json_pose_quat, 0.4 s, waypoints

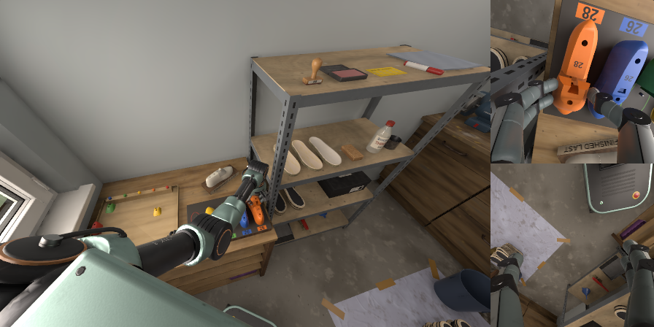R 182 -281 937, 1 -10 -100, 15 98 -10, 126, tips 0 -75 146, 12 74 147, -12 74 147. L 586 142 935, 3 0 -100, -74 68 -2, 39, tips 0 27 146, 12 -26 147, -12 -33 146. Base. Camera 128 28 1680, 65 24 -72, 35 -94 0
{"right": {"position": [0.182, -0.281, 0.937], "rotation": [0.008, 0.074, 0.996, -0.049], "gripper": 0.126, "thumb": [0.000, -0.075, 0.146], "index": [0.012, 0.074, 0.147], "middle": [-0.012, 0.074, 0.147]}, "left": {"position": [0.586, 0.142, 0.935], "rotation": [0.014, -0.402, 0.916, -0.006], "gripper": 0.039, "thumb": [0.000, 0.027, 0.146], "index": [0.012, -0.026, 0.147], "middle": [-0.012, -0.033, 0.146]}, "base": [0.000, 0.000, 0.000]}

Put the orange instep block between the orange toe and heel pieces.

{"left": {"position": [0.587, 0.141, 0.926], "rotation": [0.018, -0.402, 0.916, 0.000], "gripper": 0.025, "thumb": [0.000, 0.022, 0.145], "index": [0.012, -0.015, 0.144]}}
